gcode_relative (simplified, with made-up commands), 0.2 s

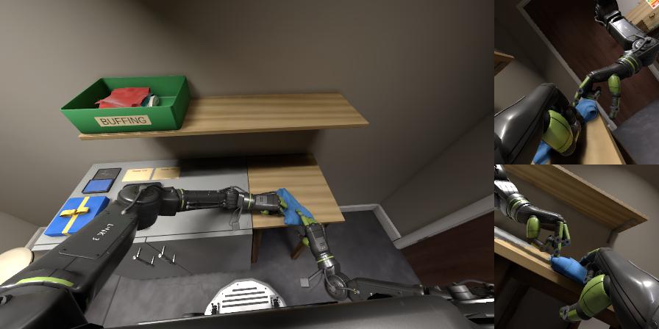R 350 -231 795, 79 23 -57, 59 0 81, 54, tips 15 -1 124, 15 94 125, 6 43 75, -10 41 66, -22 39 59. L 379 -172 821, -9 -66 -75, 11 74 -66, 0, tips 21 -44 80, 17 -48 125, 6 -43 74, -10 -40 66, -22 -38 60. Base. Camera 101 -8 1441, 67 -5 -74, -8 -100 0

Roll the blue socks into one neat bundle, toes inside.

T1 G91 G1 X-0.6 Y0.3 Z-0.6
T1 M100 (middle) 1.0 0.1 -0.1
